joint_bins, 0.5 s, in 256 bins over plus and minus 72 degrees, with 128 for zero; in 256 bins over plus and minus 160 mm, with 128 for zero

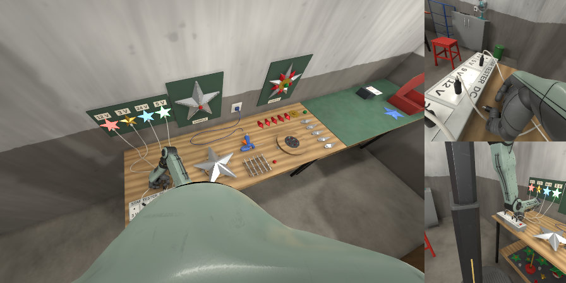R joints -19 15 72 38 -96 -70, 422 258 8, -33 -9 -94, -13 99 -4, 9, tips 23 37 128, 23 77 130, 8 52 90, -13 48 80. Torso joints 707. Base. Camera 100 -12 916, 56 -9 -83, -17 -99 0

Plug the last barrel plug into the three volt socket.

130 128 123 131 131 123 21 128 129 128 128 128 128 128 128 128 128 128 128 128 128 128 128
